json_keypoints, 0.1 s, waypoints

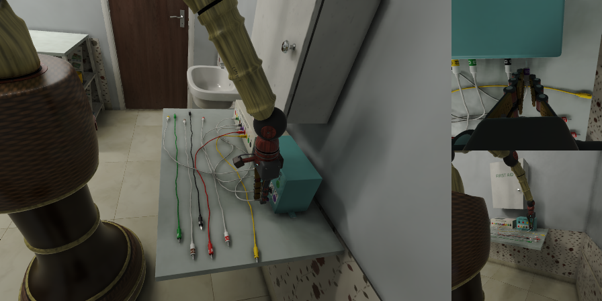R 613 -430 60, 14 -4 -99, -31 -95 0, 11. Base. Camera 207 -769 604, 46 66 -60, 86 -50 11
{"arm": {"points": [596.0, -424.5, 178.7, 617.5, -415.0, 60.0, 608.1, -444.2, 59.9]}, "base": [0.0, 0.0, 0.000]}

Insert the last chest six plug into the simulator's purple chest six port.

{"arm": {"points": [600.5, -425.2, 178.8, 619.9, -420.6, 60.0, 613.7, -439.7, 60.0]}, "base": [0.7, 0.3, 0.000]}
